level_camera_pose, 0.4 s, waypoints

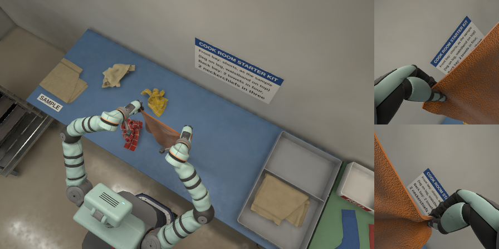R -20 1146 376, 14 95 27, 29 -30 91, 0, tips 12 33 104, 18 40 105, 4 35 101. L -241 1144 494, 15 95 27, -59 30 -75, 0, tips 13 -34 106, 19 -45 106, 3 -41 106. Base. Camera 1707, -2 94 34, 100 2 0
R495786344514595527529470591000t500500500i500500500m500500500 L440786373515595527441530425000t500500500i500500500m500500500 B500500500

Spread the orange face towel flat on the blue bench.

R500788350515595528529468590000t506533480i496476485m500495496 L445788380515595529440532427000t505458476i495529483m502514491
